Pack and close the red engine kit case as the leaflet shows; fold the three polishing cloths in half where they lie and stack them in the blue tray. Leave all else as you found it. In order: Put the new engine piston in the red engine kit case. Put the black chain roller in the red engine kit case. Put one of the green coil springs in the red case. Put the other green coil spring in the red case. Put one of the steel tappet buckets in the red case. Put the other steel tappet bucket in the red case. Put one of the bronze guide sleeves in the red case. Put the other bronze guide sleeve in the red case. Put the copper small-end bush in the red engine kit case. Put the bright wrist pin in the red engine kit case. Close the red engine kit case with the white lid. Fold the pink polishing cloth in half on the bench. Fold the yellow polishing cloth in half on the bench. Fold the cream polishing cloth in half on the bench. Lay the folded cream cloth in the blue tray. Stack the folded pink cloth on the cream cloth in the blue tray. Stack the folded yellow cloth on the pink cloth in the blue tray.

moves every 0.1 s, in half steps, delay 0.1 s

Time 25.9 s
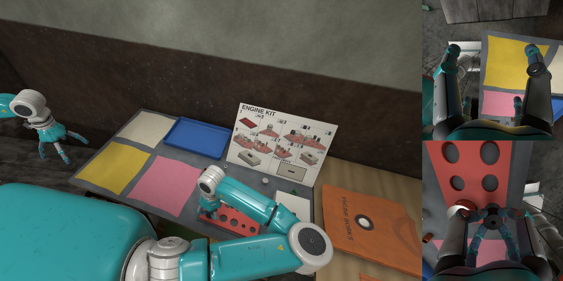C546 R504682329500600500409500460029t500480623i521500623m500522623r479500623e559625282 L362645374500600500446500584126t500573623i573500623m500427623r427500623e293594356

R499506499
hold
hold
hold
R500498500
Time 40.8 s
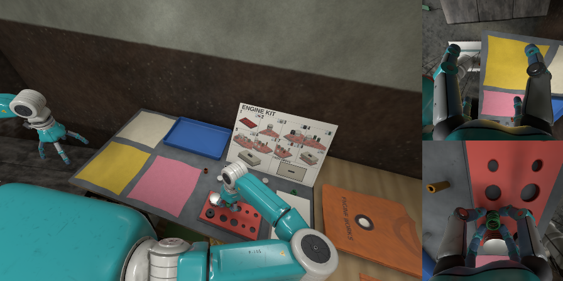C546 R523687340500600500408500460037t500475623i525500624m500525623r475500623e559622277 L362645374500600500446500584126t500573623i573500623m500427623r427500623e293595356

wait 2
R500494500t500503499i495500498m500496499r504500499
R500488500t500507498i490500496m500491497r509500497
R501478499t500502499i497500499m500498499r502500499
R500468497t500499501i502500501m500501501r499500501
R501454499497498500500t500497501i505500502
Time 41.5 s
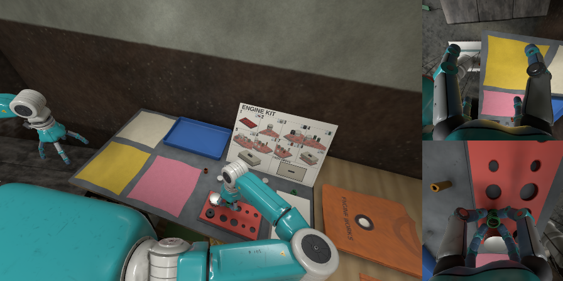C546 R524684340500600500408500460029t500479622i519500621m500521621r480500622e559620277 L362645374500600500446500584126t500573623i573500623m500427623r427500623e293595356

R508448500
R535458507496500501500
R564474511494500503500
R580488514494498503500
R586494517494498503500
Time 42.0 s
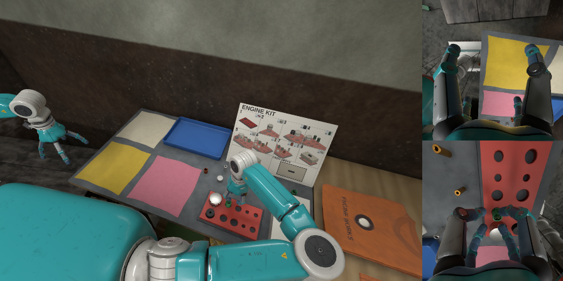C546 R533674342499600497409497459034t500476623i523500623m500523623r477500623e559615275 L362645374500600500446500584126t500573623i573500623m500427623r427500623e293595356

R589498517494500503500
R590498518496500501500
R589496517496498501500
R589496517496498501500
R589498517494500500500
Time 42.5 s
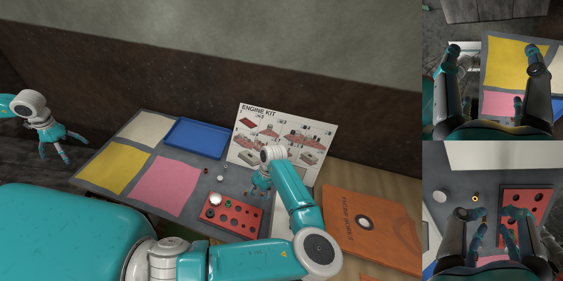C546 R560674347496600491409493459034t500476623i523500623m500523623r477500623e559619279 L362645374500600500446500584126t500573623i573500623m500427623r427500623e293595356

R589498517493500501500
R589496517494498503500
R589496517496498501500
R585498515497500500500
R579498515497500500500
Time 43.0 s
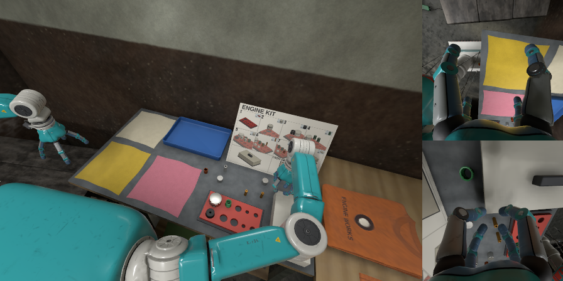C546 R582674351494599486410489458034t500476623i523500623m500523623r477500623e557624293 L362645374500600500446500584126t500573623i573500623m500427623r427500623e293595356

R568504512496500501500
R555510511
R534514506499500499500
R518516502
R510514499
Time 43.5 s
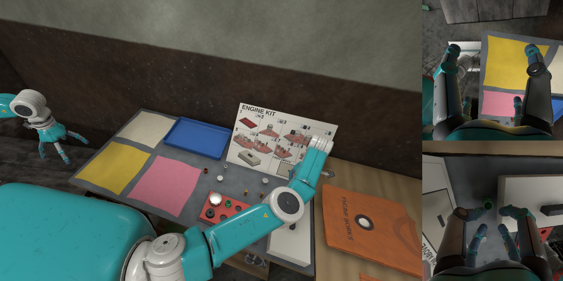C546 R596677354493598483410486458034t500476623i523500623m500523623r477500623e551626309 L362645374500600500446500584126t500573623i573500623m500427623r427500623e293595356

R503508500
hold
hold
hold
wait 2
R500500497
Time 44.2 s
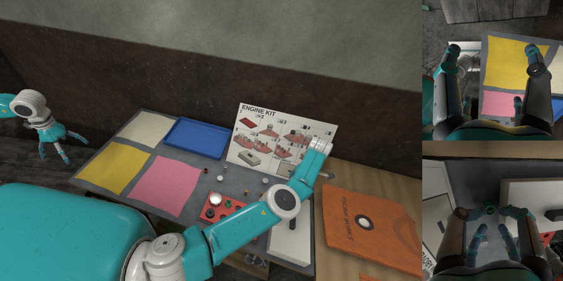C546 R596679354494598483410487459034t500476623i523500623m500523623r477500623e551626309 L362645374500600500446500584126t500573623i573500623m500427623r427500623e293595356

R501500499
R503504500
R501508501
R501512499
R501516499
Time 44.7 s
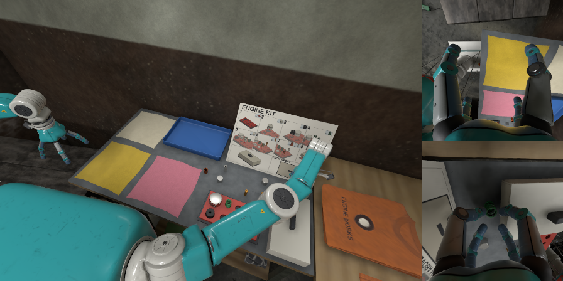C546 R597681354494598483410487459034t500476623i523500623m500523623r477500623e550627311 L362645374500600500446500584126t500573623i573500623m500427623r427500623e293595356

R501520499
R500520500
R500518500
R499516499
R500512497
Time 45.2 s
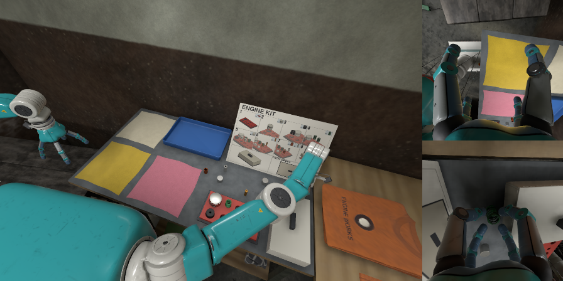C546 R597687354494598483410487458034t500476623i523500623m500523623r477500623e549630312 L362645374500600500446500584126t500573623i573500623m500427623r427500623e293595356

R501508499
R500504500
R499502499
hold
hold
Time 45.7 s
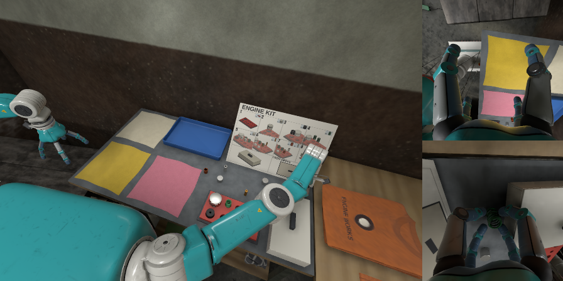C546 R597689354494598483410487458034t500476623i523500623m500523623r477500623e549631312 L362645374500600500446500584126t500573623i573500623m500427623r427500623e293595356

hold
Rt500505500i495500500m500495500r505500500
hold
Rt500505500m500495500r505500500
Rt500505500i495500500m500495500r506500500
Rt500505500i495500500m500495500r506500500
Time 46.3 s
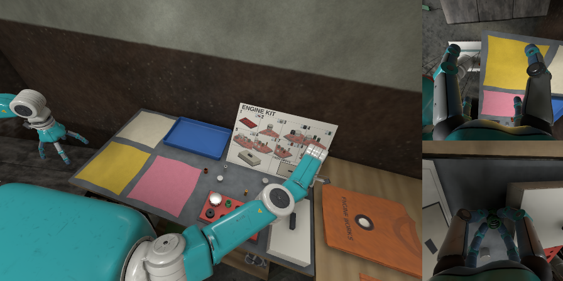C546 R597689354494598483410487459023t500482623i519500623m500519623r482500623e549630312 L362645374500600500446500584126t500573623i573500623m500427623r427500623e293595356

Rt500505500i495500500m500494500r506500500
Rt500502499i497500498m500496498r503500498
Rt500505497i491500495m500491495r508500495
Rt500508495i486500493m500487493r513500493
Rt500509495i486500493m500486493r514500493
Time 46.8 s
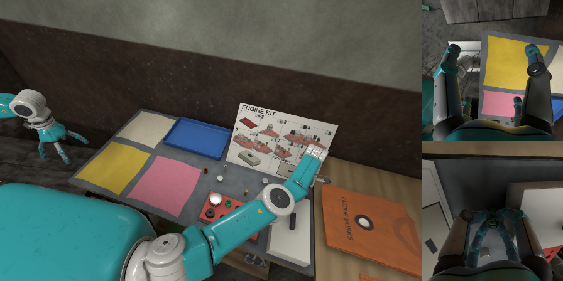C546 R597689354494598483410487459019t500484623i517500623m500516623r484500623e549630312 L362645374500600500446500584126t500573623i573500623m500427623r427500623e293595356

Rm500487494
R500496497
R499496496
hold
hold
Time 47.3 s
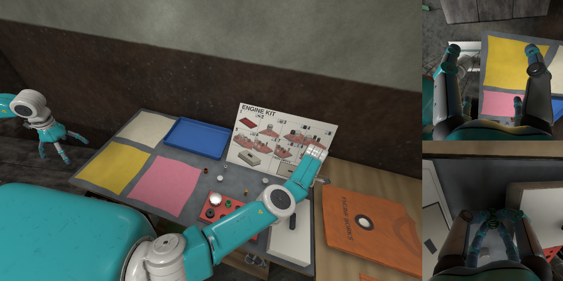C546 R597689354494598483410487459019t500484623i517500623m500516623r484500623e550631311 L362645374500600500446500584126t500573623i573500623m500427623r427500623e293595356

R499498499
hold
hold
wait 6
R500494500
R500488500
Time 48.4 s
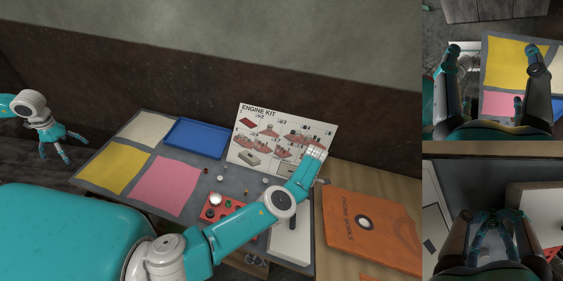C546 R597689354494598483410487459019t500484623i517500623m500516623r484500623e550631311 L362645374500600500446500584126t500573623i573500623m500427623r427500623e293595356

R499480499
R499470499
R500456497
R499446499
R490440496
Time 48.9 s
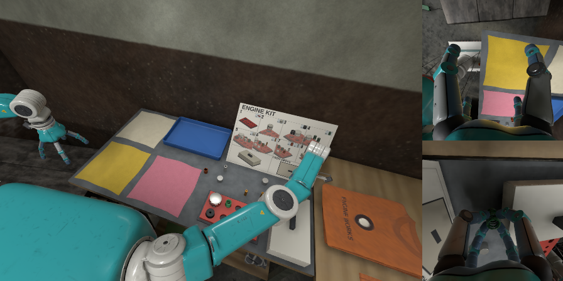C546 R597681354494598483410487458019t500484623i517500623m500516623r484500623e551626310 L362645374500600500446500584126t500573623i573500623m500427623r427500623e293595356

R477440494
R456460487
R435484482499498501500
R425496478
R421500479500500500500
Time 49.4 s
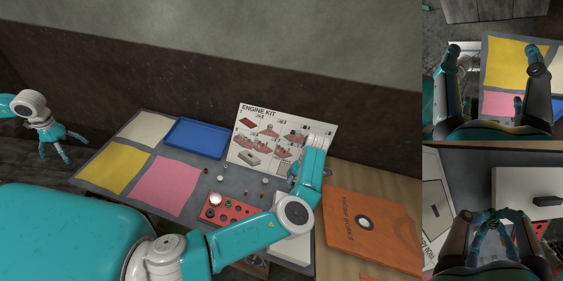C546 R586672351494598482410487458019t500484623i517500623m500516623r484500623e557623294 L362645374500600500446500584126t500573623i573500623m500427623r427500623e293595356

R421500479
R421500479
R421500479499500501500
R420498481
R420498481
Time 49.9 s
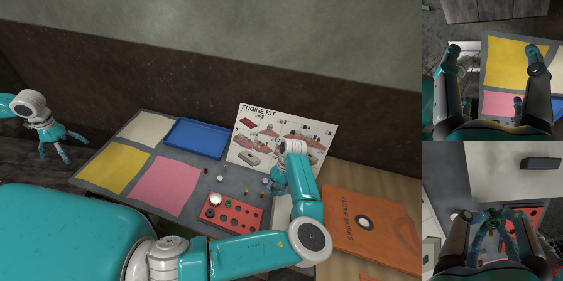C546 R565672346494598482410487458019t500484623i517500623m500516623r484500623e559620282 L362645374500600500446500584126t500573623i573500623m500427623r427500623e293595356

R421500479
R424500479
R422500481
R427504479
R434512478
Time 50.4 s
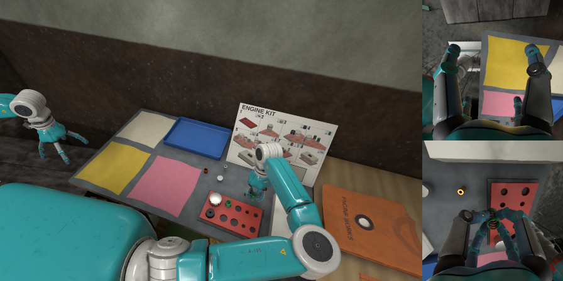C546 R543673341494598483410487458019t500484623i517500623m500516623r485500623e559617278 L362645374500600500446500584126t500573623i573500623m500427623r427500623e293595356

R451522478
R469530480500500500500
R485530484
R494524491
R499516499
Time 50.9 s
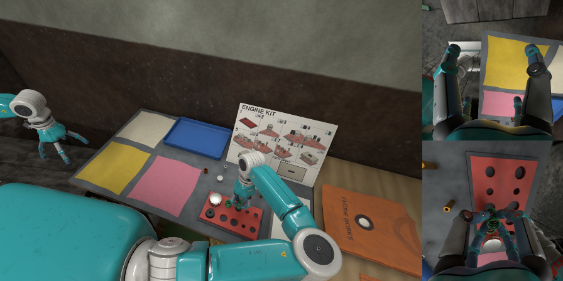C546 R533680336494598483410487458019t500484623i517500623m500516623r485500623e559619276 L362645374500600500446500584126t500573623i573500623m500427623r427500623e293595356

R500508500
R500502500
hold
hold
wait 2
R501500499501500499500
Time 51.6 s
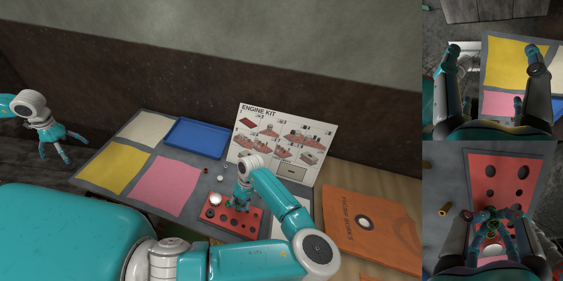C546 R533682336494598483410487458019t500484623i517500623m500516623r485500623e559620277 L362645374500600500446500584126t500573623i573500623m500427623r427500623e293595356

R501502499506500497500
R500504497509500497500
R499502499507500496500
R500500500506500497500
R500500500
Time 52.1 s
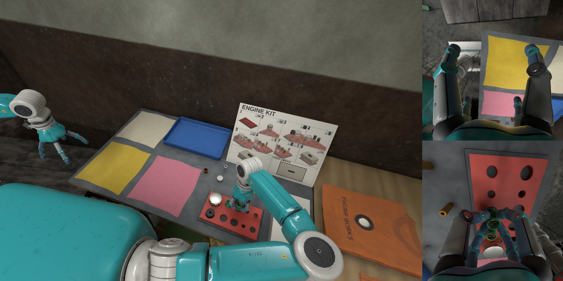C546 R534683336496599488410491458019t500484623i517500623m500516623r485500623e559618275 L362645374500600500446500584126t500573623i573500623m500427623r427500623e293595356

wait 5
R500498497
hold
hold
R499500499
R500502500
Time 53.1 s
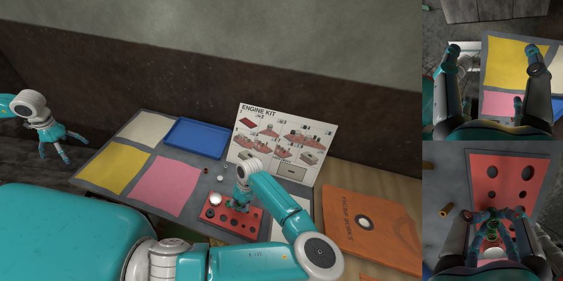C546 R534684336496599488410492458019t500484623i517500623m500516623r485500623e559618274 L362645374500600500446500584126t500573623i573500623m500427623r427500623e293595356

R500504500i488499494m500487493
R500504500
R499506499
R500506497
R500504497
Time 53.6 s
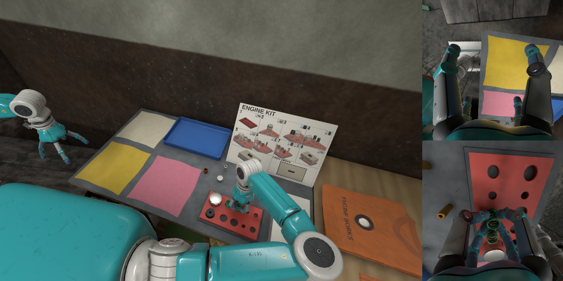C546 R534686336496599488410491458019t500484623i516500623m500516623r485500623e559619274 L362645374500600500446500584126t500573623i573500623m500427623r427500623e293595356

R500502500501500499500
R500502500
hold
hold
Rt500506497i491499496m500490496r510499496
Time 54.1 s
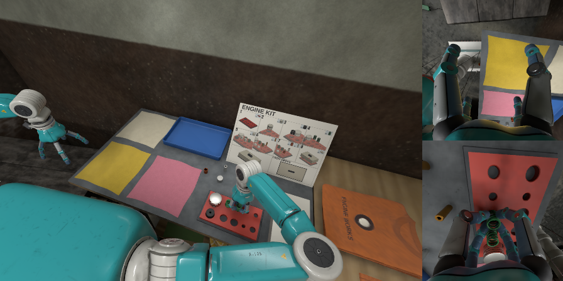C546 R534687336497599489410492457019t500484623i517500623m500516623r485500623e559619274 L362645374500600500446500584126t500573623i573500623m500427623r427500623e293595356

Rt500502499i497500499m500497499r503500499
Rt500499500i501500500m500501500r499500500
Rt500498500i502500500m500502500r498500500
Rt500497500i503500500m500503500r497500500
Rt500496500i504500500m500504500r496500500
Rt500493500i507500500m500507500r492500500
hold
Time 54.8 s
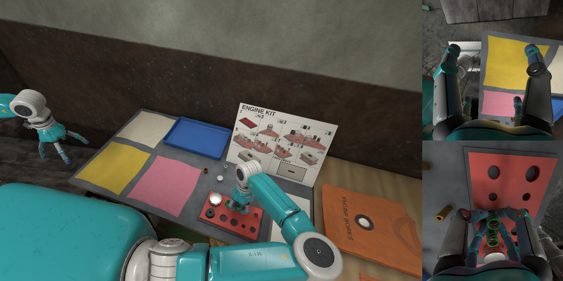C546 R534687336497599489410492458029t500479623i522500623m500521623r480500623e559619274 L362645374500600500446500584126t500573623i573500623m500427623r427500623e293595356

Ri504500500
hold
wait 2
R499494499t500495500i504500500m500504500r496500500
R499488499
R500480500m500504500
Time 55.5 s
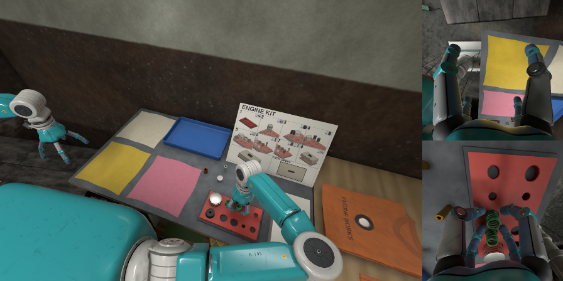C546 R534686336497599489410492458043t500472623i528500623m500528623r472500623e559619274 L362645374500600500446500584126t500573623i573500623m500427623r427500623e293595356

R500470500
R497458500503500500500
R494452506
R484462527504502499500
R472478555506502497500
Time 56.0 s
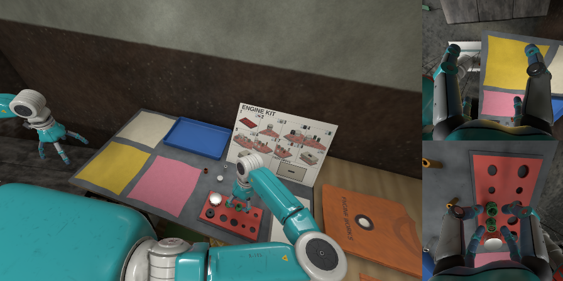C546 R532676338497600491410494458046t500470623i529500623m500530623r471500623e559617276 L362645374500600500446500584126t500573623i573500623m500427623r427500623e293595356

R465490570506502497500
R462496573507502499500
R461498574507502499500
R462498573506502497500
R462500570506502497500
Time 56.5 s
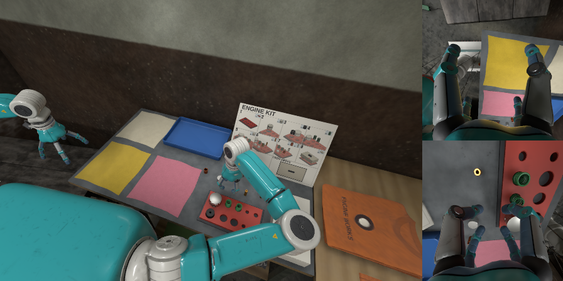C546 R522675359499600497409498459046t500470623i529500623m500530623r471500623e556629296 L362645374500600500446500584126t500573623i573500623m500427623r427500623e293595356

R467502563506502497500
R473512549504500499500
R481522535504500499500
R491526520
R496520507
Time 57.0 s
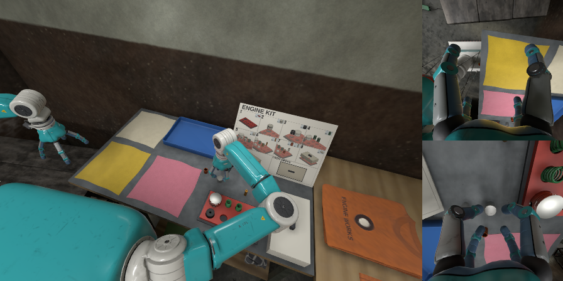C546 R516680371501600500408501460046t500470623i529500623m500530623r471500623e551634308 L362645374500600500446500584126t500573623i573500623m500427623r427500623e293595356

R497514500501500501500
R499508499
hold
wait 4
R500498500t500501500i497500499m500498499r503500499
R500502500t500505499i492500498m500492498r509500498
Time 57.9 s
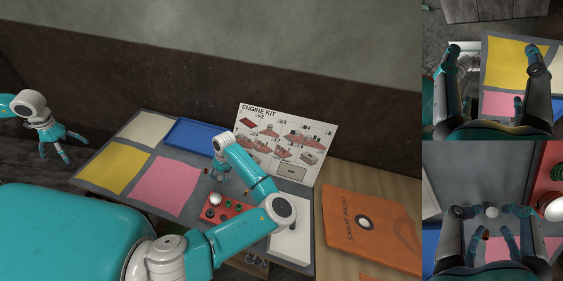C546 R516683371500600500408500460046t500470623i529500623m500529623r471500623e551636308 L362645374500600500446500584126t500573623i573500623m500427623r427500623e293595356

R500506500t500501500i498500500m500498500r502500500
R501510499t500504499i494500499m500494499r506500498
R501514499t500500501i503500501m500502501r497500501
R499518499t500500501r497500501
R499518499
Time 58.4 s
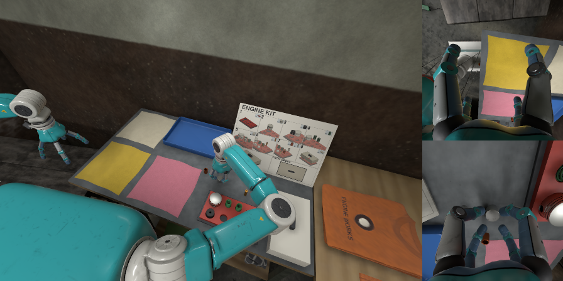C546 R516686372500600500408500460039t500473623i526500623m500526623r475500623e551637308 L362645374500600500446500584126t500573623i573500623m500427623r427500623e293595356

R500516500
R500514500
R500510500
R499504499
R499500499
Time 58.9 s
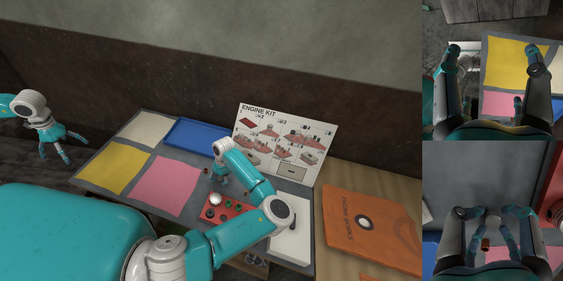C546 R516690372500600500408500460041t500473623i527500623m500527623r473500623e550639307 L362645374500600500446500584126t500573623i573500623m500427623r427500623e293595356

R499500499
hold
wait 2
Rt500506500i496500500m500496500r505500500
hold
Rt500506500i495500500m500496500r506500500
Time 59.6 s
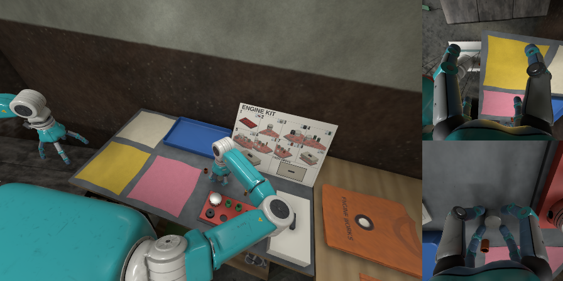C546 R516691372500600500408500460037t500475623i526500623m500526623r474500623e550639307 L362645374500600500446500584126t500573623i573500623m500427623r427500623e293595356

Rt500506500i495500500m500496500r506500500
Rt500506500i495500500m500496500r506500500
Rt500506500i495500500m500496500r506500500
Rt500506499i495500500m500495500r506500499
Rt500502499i499500500m500499500r502500499
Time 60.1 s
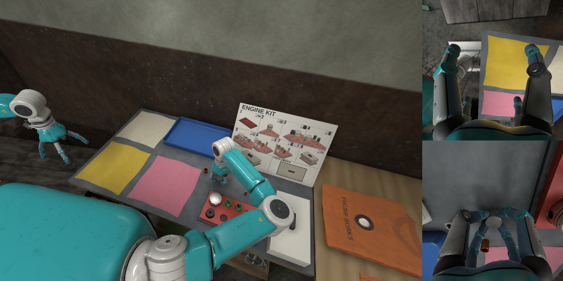C546 R516691372500600500408500460025t500483624i520500623m500521623r482500624e550639307 L362645374500600500446500584126t500573623i573500623m500427623r427500623e293595356

Rt500505497i494500497m500493497r507500496
Rt500508495i489500494m500488494r512500494
Rt500510495i486500493m500486493r514500493
Ri487500494
Ri488500495
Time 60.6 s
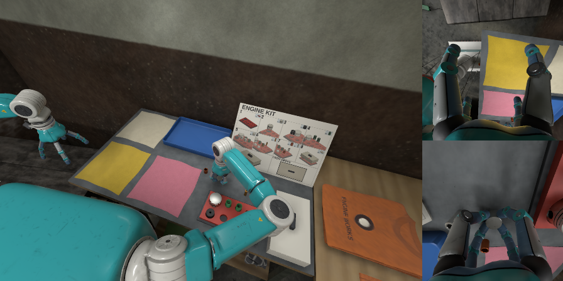C546 R516691372500600500408500460023t500484623i519500622m500520623r483500623e550639307 L362645374500600500446500584126t500573623i573500623m500427623r427500623e293595356

hold
hold
R500494497
R500488497
R500480500
R500472500
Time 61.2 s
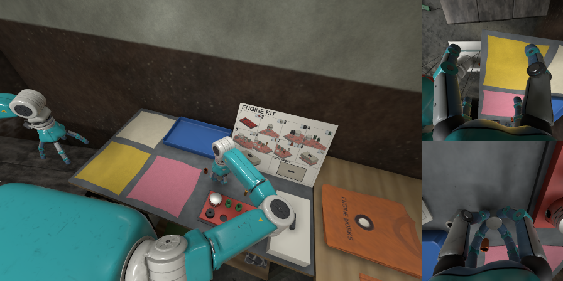C546 R516689372500600500408500460023t500484623i519500623m500520623r483500623e550639307 L362645374500600500446500584126t500573623i573500623m500427623r427500623e293595356

R499460499
R500452494
R500446483
R502448467
R501466446
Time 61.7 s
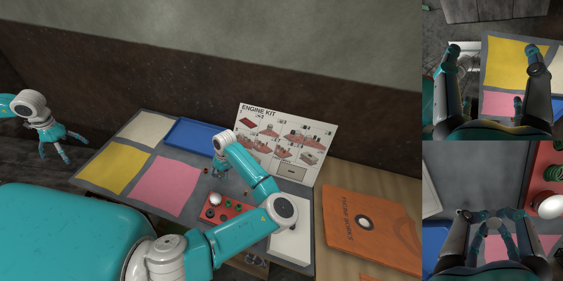C546 R516677368500600501408500460023t500484623i519500623m500520623r483500623e552633306 L362645374500600500446500584126t500573623i573500623m500427623r427500623e293595356

R502486428
R504496418
R504498418
R502498419
R504498421
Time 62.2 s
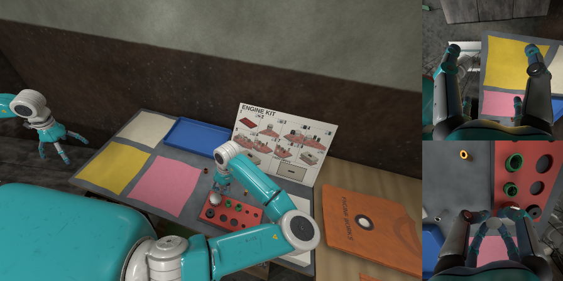C546 R517676348500600501408500460023t500484623i519500623m500520623r483500623e558626288 L362645374500600500446500584126t500573623i573500623m500427623r427500623e293595356

R504498418
R502498419
R502504428
R502512439499500499500
R503526460
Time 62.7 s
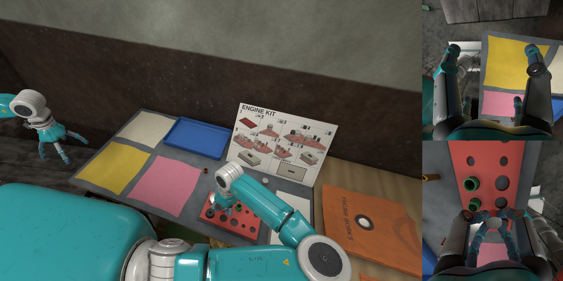C546 R518677328500600500408500460023t500484623i519500623m500520623r483500623e558610269 L362645374500600500446500584126t500573623i573500623m500427623r427500623e293595356

R503536483
R501534496
R500524500
R500512500
R501506499
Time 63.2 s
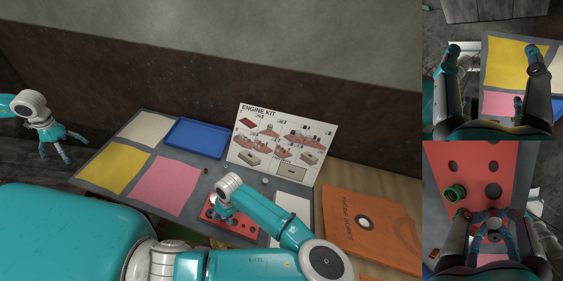C546 R518685326500600500408500460023t500484623i519500623m500520623r483500623e559613268 L362645374500600500446500584126t500573623i573500623m500427623r427500623e293595356

hold
hold
Rt500508496i487501494r513501494
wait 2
R499498501
hold
R500500500i488501494r513501494
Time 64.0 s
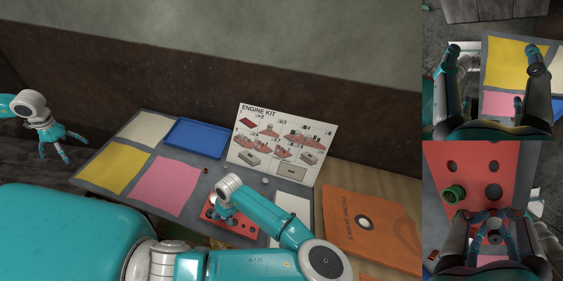C546 R518685326500600500408500460023t500484623i519500622m500520623r483500623e559613269 L362645374500600500446500584126t500573623i573500623m500427623r427500623e293595356

R499502499i487501494r513501494
R499504499i488501494m500486493r513501494
R501504499i488501494r513501494
R501502499i488501495m500486494r513501495
R500502500i488501494r513501494
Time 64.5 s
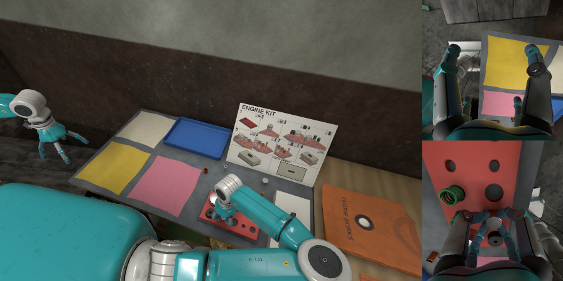C546 R518687326500600500408500460023t500484623i519500622m500520622r483500623e559614269 L362645374500600500446500584126t500573623i573500623m500427623r427500623e293595356

R499502499i488501494r513501494
R499502499i488501495r513501494
R499502499i488501495r513501494
Ri488501495r513501494
Ri488501495r513501494
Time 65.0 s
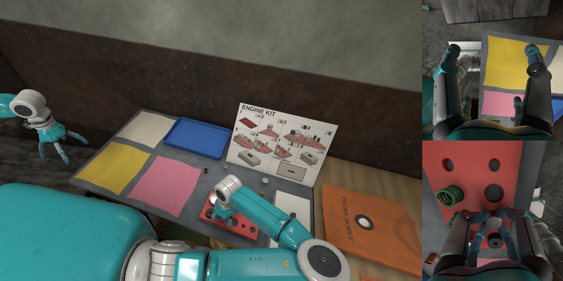C546 R518688326500600500408500460023t500484623i519500622m500520623r483500623e559615269 L362645374500600500446500584126t500573623i573500623m500427623r427500623e293595356

R501498499i488501495r513501494
Ri488501495r513501494
Ri487501494r513501494
Rt500506498i490501496m500489496r510501496
Rt500502499i497500499m500496499r503500499
Rt500499500i501500500m500501500r499500500
Rt500498500i502500500m500502500r498500500
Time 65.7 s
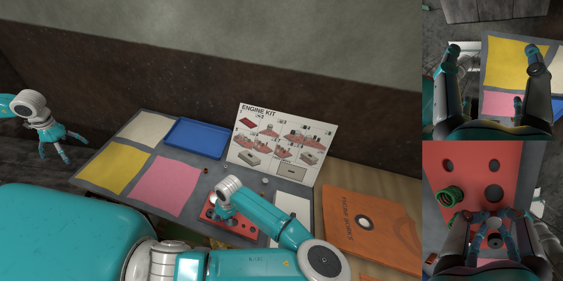C546 R518688326500600500408500460025t500483623i520500623m500521623r482500623e559615269 L362645374500600500446500584126t500573623i573500623m500427623r427500623e293595356

Rt500497500i503500500m500503500r496500500
Rt500496500i504500500m500504500r495500500
Rt500491500i508500500m500508500r490500500
Ri505500500r491500500
Rr494500500
